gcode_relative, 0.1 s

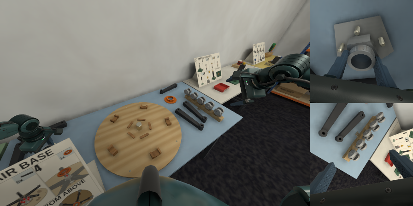R 512 -384 308, 62 0 -78, 78 0 62, 110. L 388 542 57, -2 21 -98, -100 -7 0, 50. Base. Camera 114 -3 582, 77 -3 -64, -4 -100 0

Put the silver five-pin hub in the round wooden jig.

T2 G91 G1 X2.7 Y-10.1 Z13.0 A0.0 B0.0 C1.5 S40.5
